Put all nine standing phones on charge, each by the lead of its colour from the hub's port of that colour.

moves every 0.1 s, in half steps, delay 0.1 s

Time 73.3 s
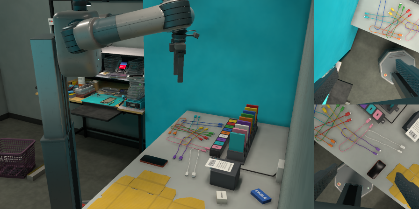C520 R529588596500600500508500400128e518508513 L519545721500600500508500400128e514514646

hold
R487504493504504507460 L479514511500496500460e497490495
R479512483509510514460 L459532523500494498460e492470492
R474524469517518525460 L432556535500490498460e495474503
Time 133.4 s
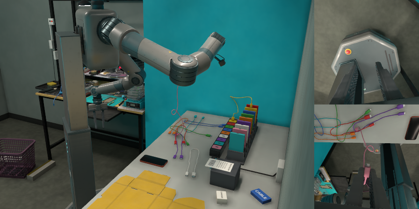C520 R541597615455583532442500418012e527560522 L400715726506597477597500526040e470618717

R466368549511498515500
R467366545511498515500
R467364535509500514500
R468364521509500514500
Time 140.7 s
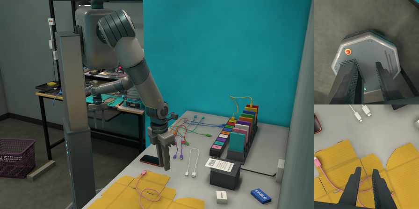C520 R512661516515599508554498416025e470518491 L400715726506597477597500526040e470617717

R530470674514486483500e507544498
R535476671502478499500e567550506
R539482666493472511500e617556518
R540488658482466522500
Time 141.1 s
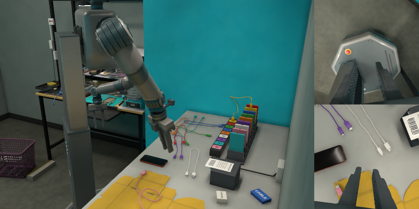C520 R517656544522596516561499420025e469525490 L400715726506597477597500526040e470618717

R538494651472462530500
R534498640467460533500
R532498631463462532500
R530500622462464530500
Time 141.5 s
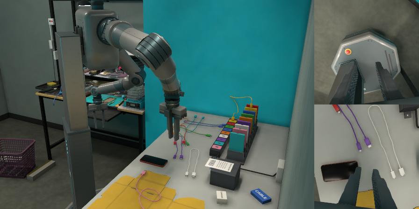C520 R524656569503600503576500435025e499537498 L400715726506597477597500526040e470618717

R530502616459466527500
R529504612457468525500e679564689
R529508612455470524500
R531510612454470522500
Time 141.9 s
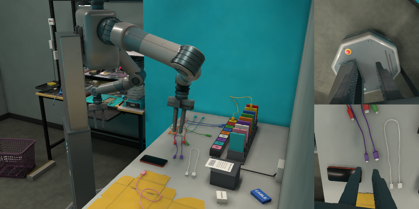C520 R529657589488597479587500451025e532551524 L400715726506597477597500526040e470618717

R531512612452472521500
R530514614450472519500
R530516614448474518500
R530520614449474517500
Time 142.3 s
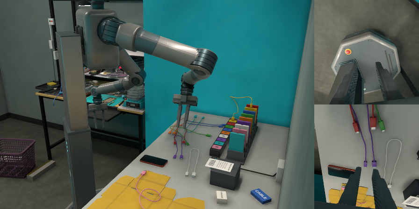C520 R535660608482585450594500467025e552560562 L400715726506597477597500526040e470618716

R530526614450474513500
R529538610453476509500e473566734
R523562592459480507500e452564719
R518584570470484503500e436570680
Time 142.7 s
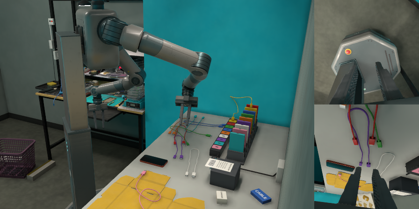C520 R541665626484564425598501480025e554571603 L400715726506597477597500526040e470618716

R511586540484490500500e440566623
R506574516494494499500
R504548501
R501524496
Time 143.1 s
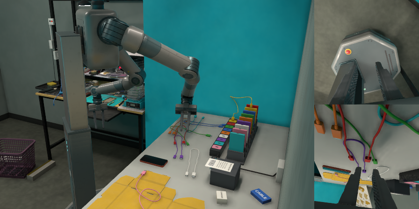C520 R543678634487555418599500485025e544582627 L400715727506597477597500526040e470618716

hold
hold
hold
hold
hold
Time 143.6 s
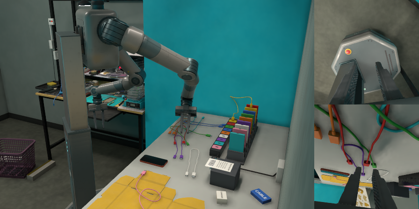C520 R543680634488556418599500486025e543584628 L400715726506597477597500526040e470618716

hold
R499500496
hold
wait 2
R494500480500500500475
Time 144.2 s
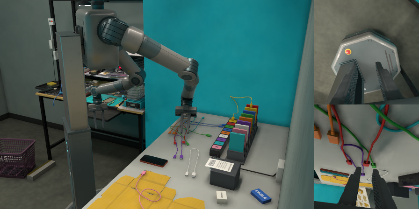C520 R543680633488556418599500486025e543584627 L400715726506597477597500526040e470618716

R492502463
R490504448500502500500
R489504444
R489510444500504500500
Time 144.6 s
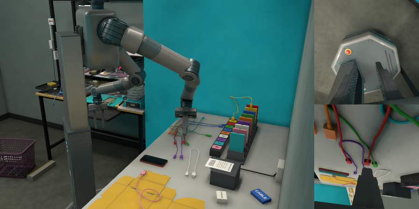C520 R542681628488556418599500485000e545584623 L400715726506597477597500526040e470618716

R489516450
R494524466
R496530483
R498522493
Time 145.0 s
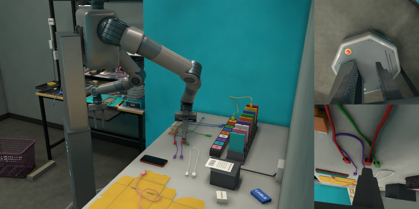C520 R541684620487556418599500484000e546585616 L400715726506597477597500526040e470618716

R500512498
R513502497
R526502494
R537502492
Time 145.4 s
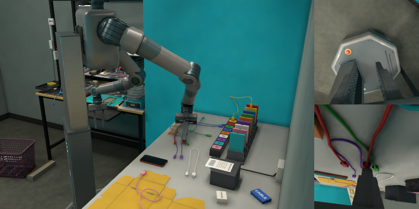C520 R542686619487556418599500484000e545587617 L400715726506597477597500526040e470618716

R543502492
R543500492
R539500493
R517500496
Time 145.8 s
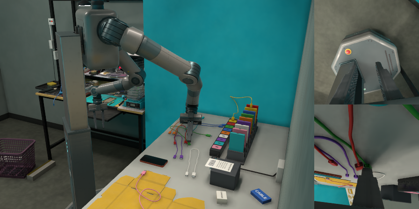C520 R549687618486556418599500484000e545587617 L400715726506597477597500526040e470618716

R494500501e501496506
R475498502
R470498503
R477498503
